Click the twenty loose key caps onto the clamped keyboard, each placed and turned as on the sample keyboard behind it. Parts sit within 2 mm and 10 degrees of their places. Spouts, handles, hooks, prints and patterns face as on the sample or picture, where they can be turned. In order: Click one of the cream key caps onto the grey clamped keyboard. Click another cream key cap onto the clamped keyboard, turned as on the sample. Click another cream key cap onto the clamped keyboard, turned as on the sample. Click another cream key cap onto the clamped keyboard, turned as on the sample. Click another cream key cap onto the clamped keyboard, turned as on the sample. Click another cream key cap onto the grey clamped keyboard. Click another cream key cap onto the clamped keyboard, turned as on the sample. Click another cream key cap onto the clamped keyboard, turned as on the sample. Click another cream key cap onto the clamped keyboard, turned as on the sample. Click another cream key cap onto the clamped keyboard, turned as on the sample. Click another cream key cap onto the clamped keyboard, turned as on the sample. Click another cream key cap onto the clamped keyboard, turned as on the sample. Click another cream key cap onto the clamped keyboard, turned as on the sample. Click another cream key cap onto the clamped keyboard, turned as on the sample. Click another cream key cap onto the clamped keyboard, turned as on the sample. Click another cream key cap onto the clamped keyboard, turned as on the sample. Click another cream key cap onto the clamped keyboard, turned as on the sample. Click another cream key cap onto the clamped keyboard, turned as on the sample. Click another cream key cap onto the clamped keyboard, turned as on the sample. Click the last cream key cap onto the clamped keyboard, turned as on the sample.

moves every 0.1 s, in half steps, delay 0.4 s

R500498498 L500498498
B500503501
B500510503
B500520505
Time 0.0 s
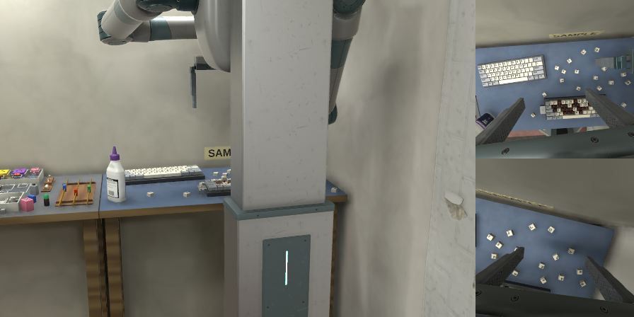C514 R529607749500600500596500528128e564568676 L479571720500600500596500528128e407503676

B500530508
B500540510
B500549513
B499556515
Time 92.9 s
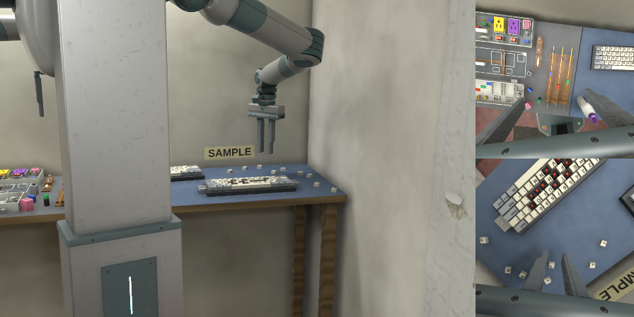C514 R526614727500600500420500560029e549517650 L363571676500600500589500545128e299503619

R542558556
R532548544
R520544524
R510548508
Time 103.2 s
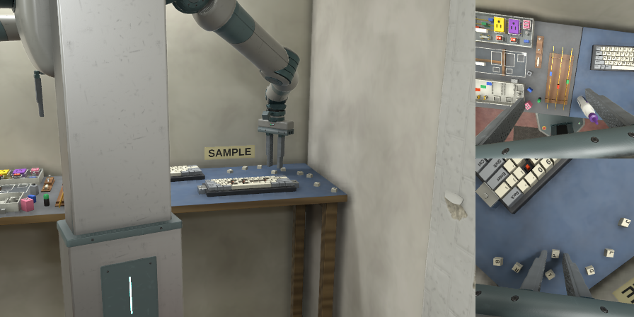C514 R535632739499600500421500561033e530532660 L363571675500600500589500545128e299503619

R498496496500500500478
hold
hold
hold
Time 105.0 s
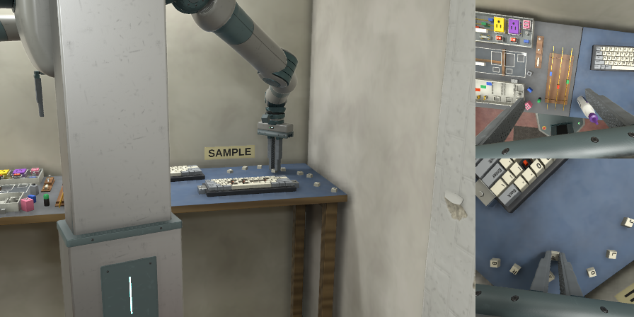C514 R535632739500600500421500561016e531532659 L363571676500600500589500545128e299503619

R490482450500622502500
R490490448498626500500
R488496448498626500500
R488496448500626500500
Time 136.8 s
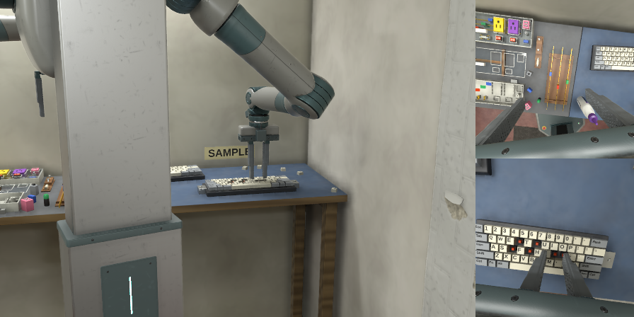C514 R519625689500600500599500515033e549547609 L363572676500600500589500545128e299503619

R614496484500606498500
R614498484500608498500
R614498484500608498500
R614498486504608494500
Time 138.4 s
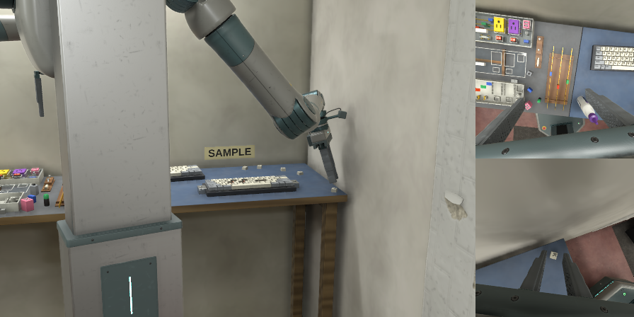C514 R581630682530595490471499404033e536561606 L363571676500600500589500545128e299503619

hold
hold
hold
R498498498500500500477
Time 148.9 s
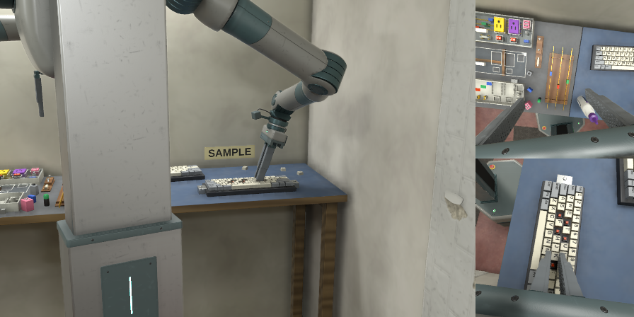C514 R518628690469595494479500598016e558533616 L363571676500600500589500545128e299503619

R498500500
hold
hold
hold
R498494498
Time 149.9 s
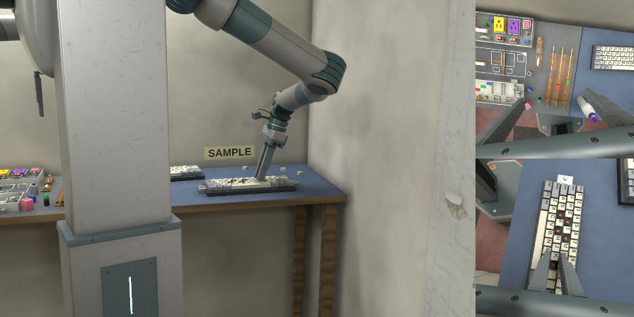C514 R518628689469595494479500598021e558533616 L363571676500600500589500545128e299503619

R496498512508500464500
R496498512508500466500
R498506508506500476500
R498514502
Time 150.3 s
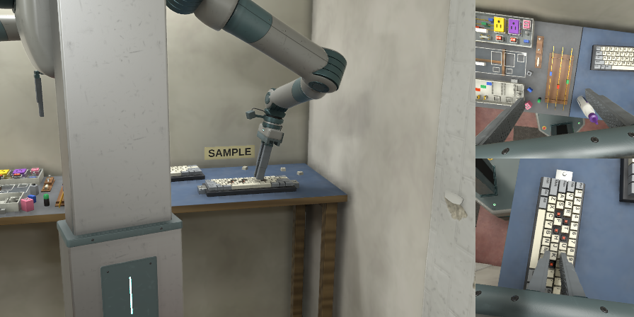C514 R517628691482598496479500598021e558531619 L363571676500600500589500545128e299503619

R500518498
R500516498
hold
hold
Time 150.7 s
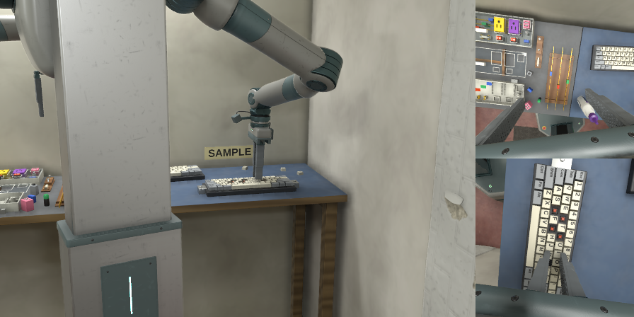C514 R517628693499600500480500598021e556532623 L363571676500600500589500545128e299503619

hold
R500494496
R498476496500500500513
R484462492500496500500
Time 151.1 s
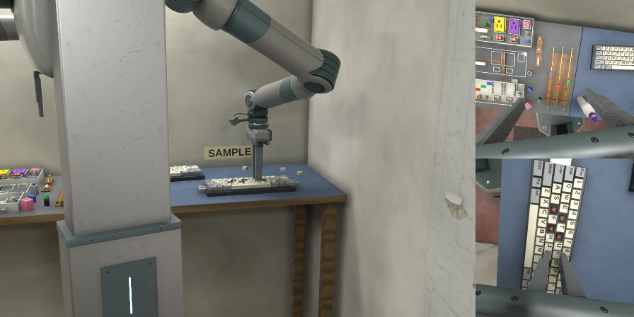C514 R517629693500600500479500598020e555533623 L363571675500600500589500545128e299503619

R462456486500492500500
R422464474500484500500e488512512
R386476464500476500500e472534516
R358486458500470500500e454556522
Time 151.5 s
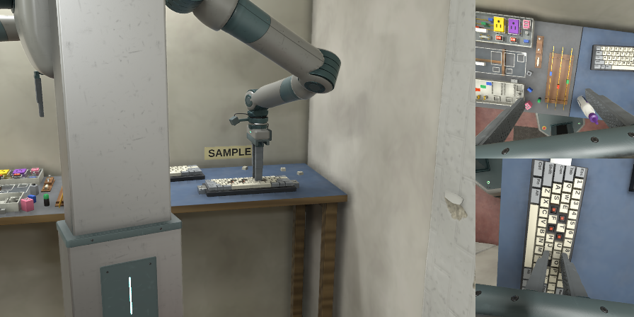C514 R517628693500600500479500598033e557531623 L363572676500600500589500545128e299503619

R348490456500466500500e442564528
R344494456500466500500e430572532
R342496456500466502500e420576532
R342496454500466502500e410580534
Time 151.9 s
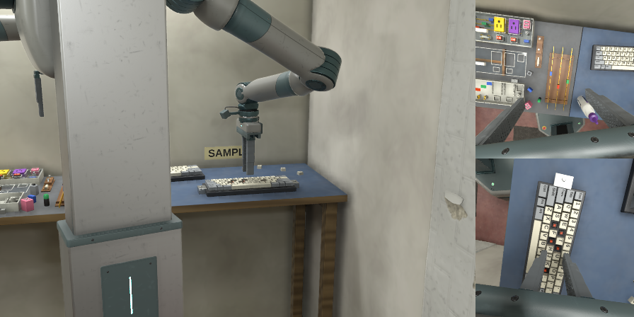C514 R503622689500600500470500595033e554535625 L363571675500600500589500545128e299503619

R340498454500464502500e400580534
R342500454500464500500e392578536
R342504454500466500500e384574534
R346510456500466500500e378568530
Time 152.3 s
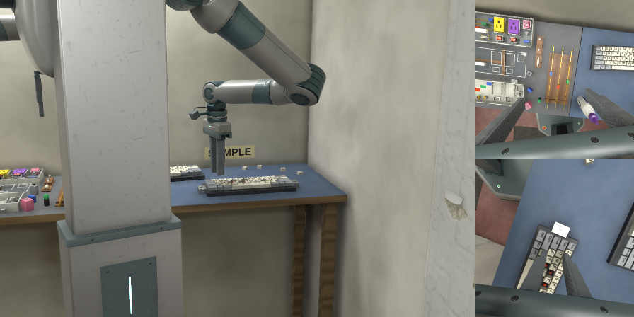C514 R477622682501600500451500587033e541547630 L363571676500600500589500545128e299503619

R354516458500468502500
R382520466500474502500
R418524474500482502500
R456536486
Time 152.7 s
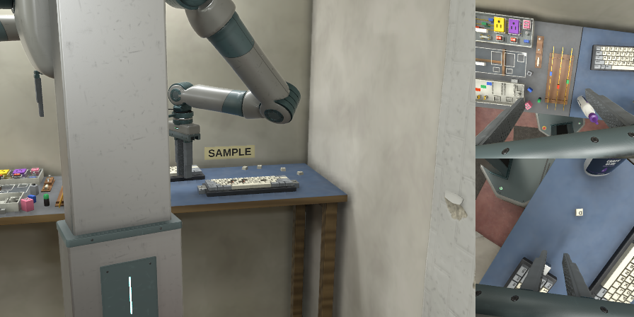C514 R450623675501600500434500576033e522560636 L363571676500600500589500545128e299503619

R482548492
R496548496
R500536498500500500500
R500520498
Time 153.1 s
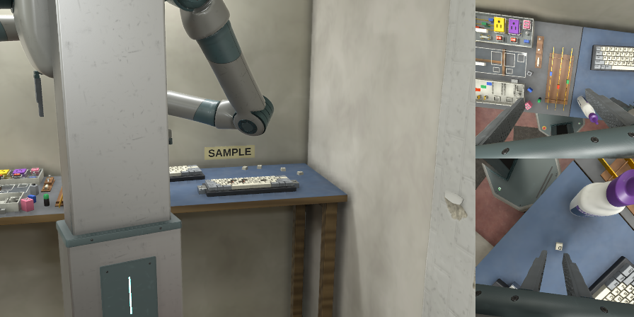C514 R431627670500600500424500565033e509566638 L363571676500600500589500545128e299503619

hold
hold
hold
R500498496500500500478
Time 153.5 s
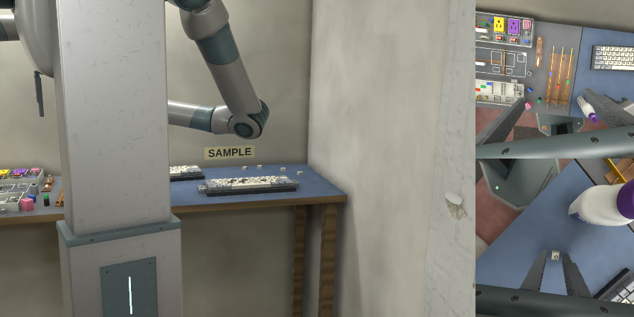C514 R430634670500600500424500564033e508567636 L363571676500600500589500545128e299503619

hold
hold
hold
hold
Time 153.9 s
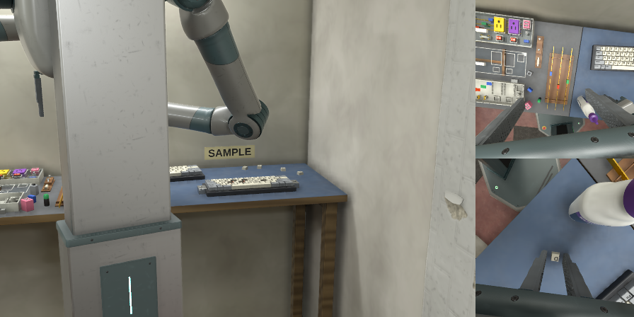C514 R430635670500600500424500565033e508567636 L363571676500600500589500545128e299503619

R498498498500500500494
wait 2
R500498498
R500494498
R500476498
R502456498
R516440502502494500500
R540436508500484500500e538470520
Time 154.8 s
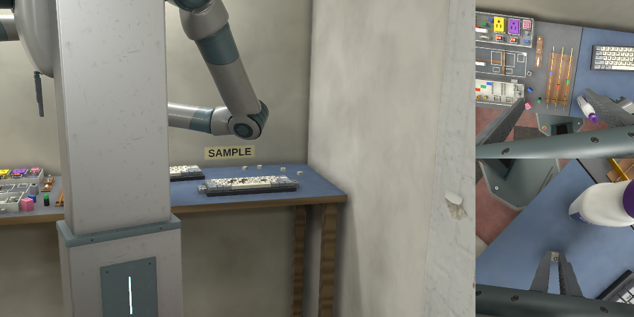C514 R430635670500600500424500565016e508567636 L363571676500600500589500545128e299503619

R582446518500466500500e578446522
R622460526500452500500e614418520
R650474532500440500500e638392516
R664482536500434500500e640374510
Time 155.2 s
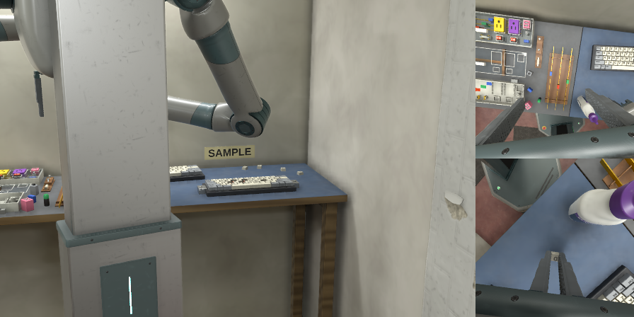C514 R432626670500600501421500562016e511565639 L363571676500600500589500545128e299503619

R666492536500432500500
R666500536500432500500
R664508536500434500500
R656512534500438500500
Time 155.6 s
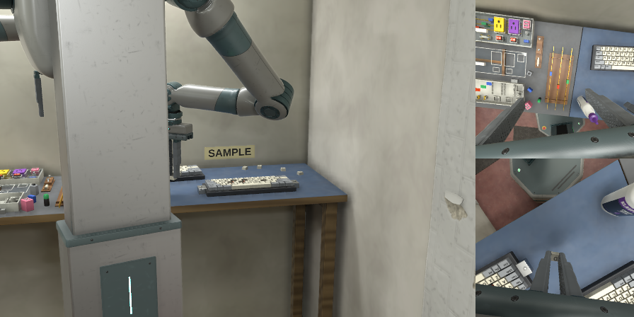C514 R451622675500600501408500539016e527554641 L363571676500600500589500545128e299503619

R624514528500450498500
R588514518500464498500
R546510508
R520504502
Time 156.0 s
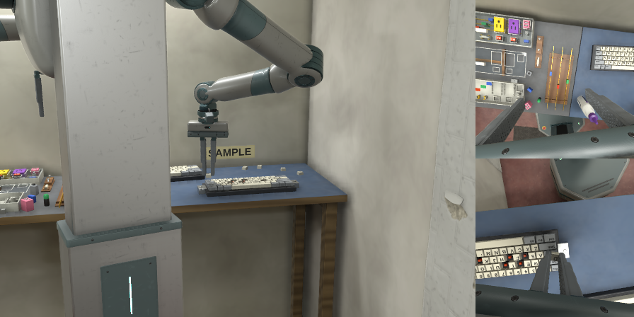C514 R480622681500600500400500500016e548530641 L363571676500600500589500545128e299503619

R504500498502498500500
hold
hold
hold
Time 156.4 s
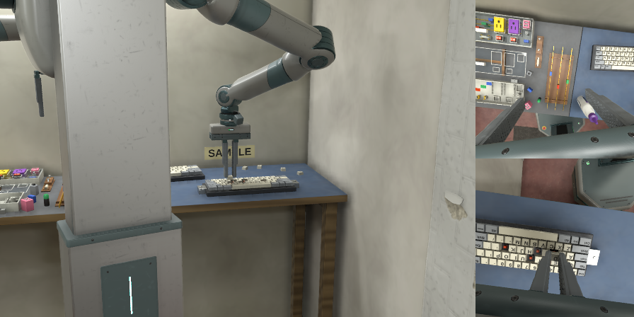C514 R494625684500600500402500480016e555517641 L363571676500600500589500545128e299503619

R498506498
R498514498
R498520498
R500520498
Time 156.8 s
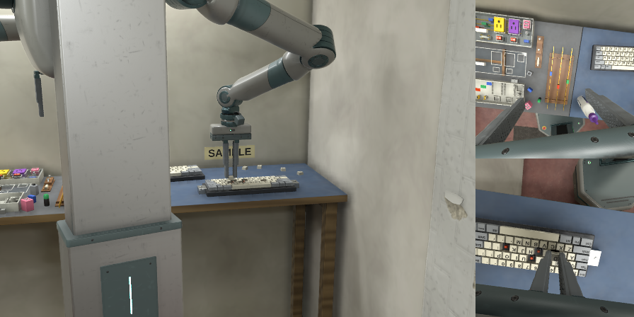C514 R494625684500600500402500480016e556517640 L363571676500600500589500545128e299503619

R500514498500500500500
R500508498
hold
R498500498500500500510
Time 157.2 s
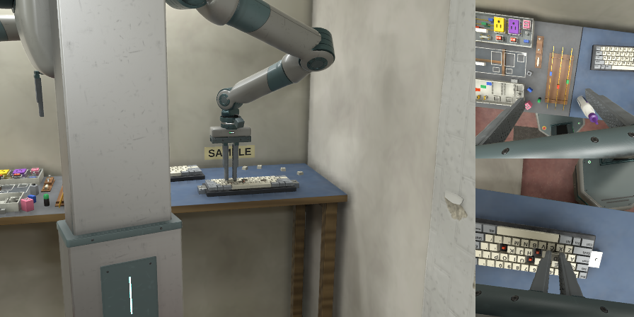C514 R494628684500600500402500480016e555519640 L363571676500600500589500545128e299503619

R498500498500500500505
hold
hold
hold
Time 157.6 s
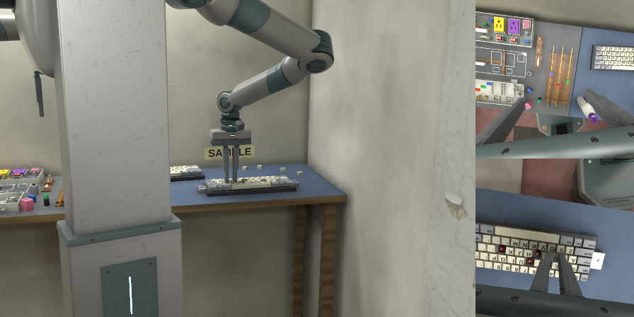C514 R494629684500600500402500480025e554520640 L363571676500600500589500545128e299503619

hold
R500494498
R498488498
R486486494
R474490492
R474502492
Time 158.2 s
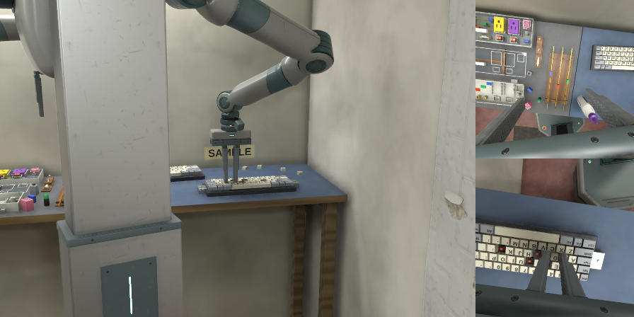C514 R494629684500600500402500480021e554520640 L363571676500600500589500545128e299503619

R484512494
R494518496e490526494
R500516498e492524492
R500514498e492520494
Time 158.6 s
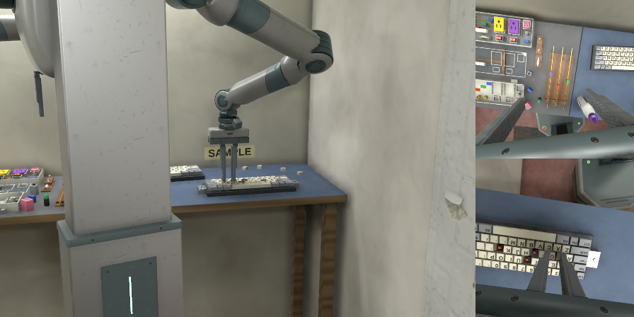C514 R491628684500600500402500480021e553521640 L363571676500600500589500545128e299503619

hold
hold
hold
hold
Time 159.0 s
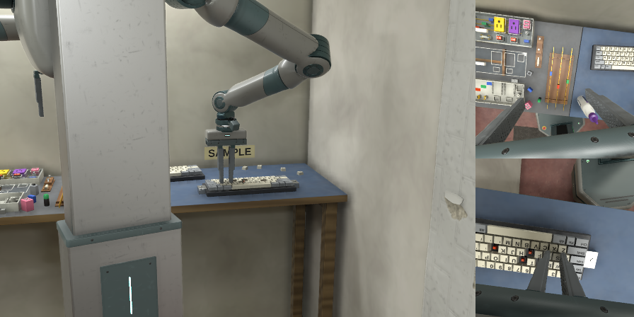C514 R491629684500600500402500480021e553524639 L363571675500600500589500545128e299503619

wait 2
R500494498
R500476498500502500512
R502462506500512500500
R504456514502528500500
R508464532500560500500
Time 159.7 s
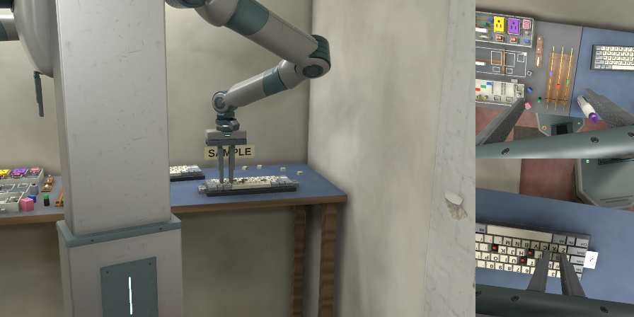C514 R491629684500600500402500480021e553524640 L363571675500600500589500545128e300503619

R512474552500590500500
R514486568500612500500
R518492576500622500500
R518496576500626500500
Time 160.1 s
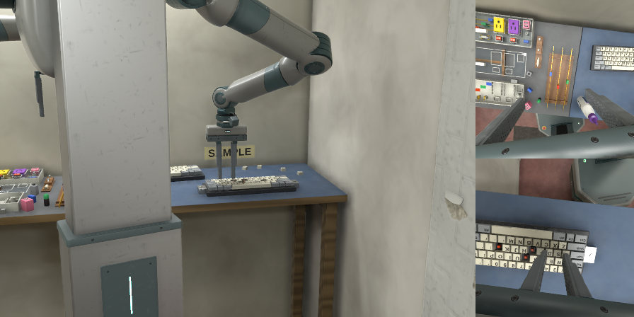C514 R491624686500600500401500490033e554520640 L363571676500600500589500545128e299503619

R518496574500626498500e464554506
R516496574502626498500
R518496574502628498500
R518496576502628498500
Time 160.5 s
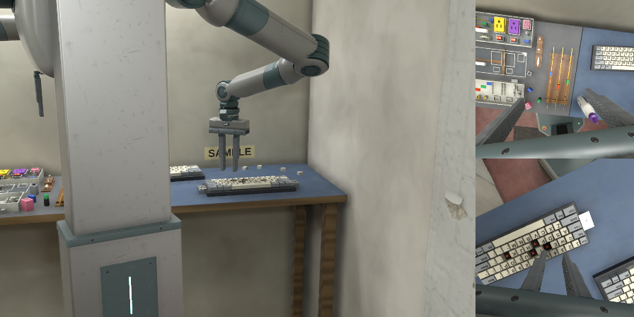C514 R493622696500600500410500543033e552524641 L363571676500600500589500545128e299503619

R518498576500628500500
R518498576500626500500
R518498574502626500500
R518496574504626502500
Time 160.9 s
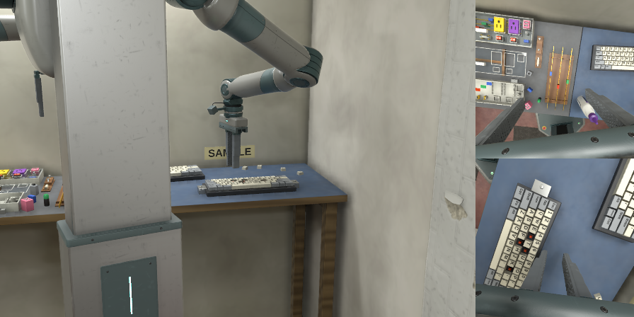C514 R497622710500600500472500596033e544534643 L363571676500600500589500545128e299503619

R518496574508628506500
R518496574516628510500
R518498576524626512500
R518502576532626510500e460550486
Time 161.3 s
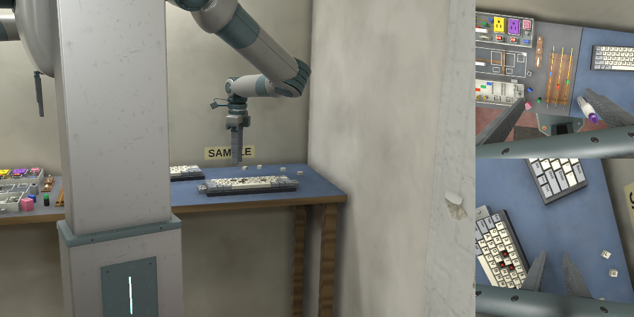C514 R500622722499600500537501593033e537539646 L363571676500600500589500545128e299503619

R518504576536626506500
R518510574534624500500
R516516570528618496500
R512520556518594494500
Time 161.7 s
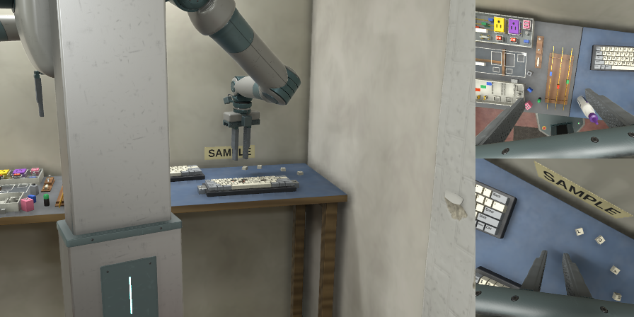C514 R504622737497599511594500534033e529547647 L363571676500600500589500545128e299503619

R508522538510566494500
R504532520506536496500
R502542508
R500542500
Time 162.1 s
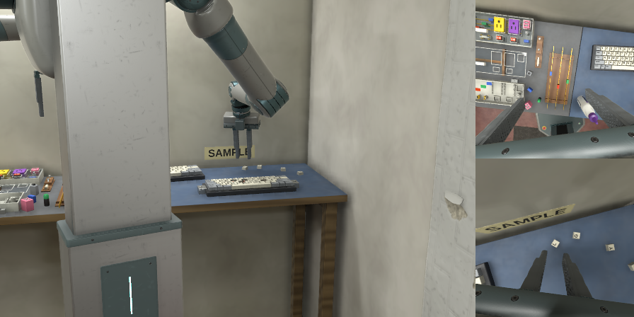C514 R507624748508596525596500472033e520553648 L363571675500600500589500545128e299503619

R500532498
R498518496
hold
hold
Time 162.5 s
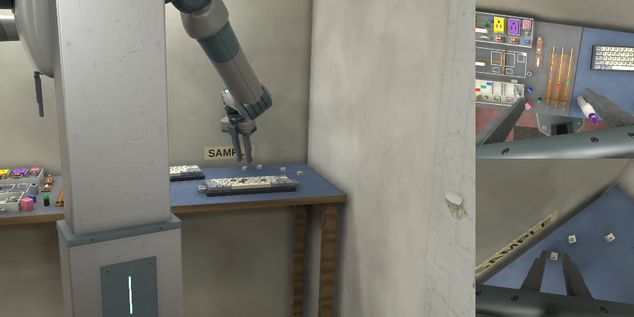C514 R508630754517595526583500444033e510556652 L363571676500600500589500545128e299503619

hold
R500496498
hold
R500496498500500500478
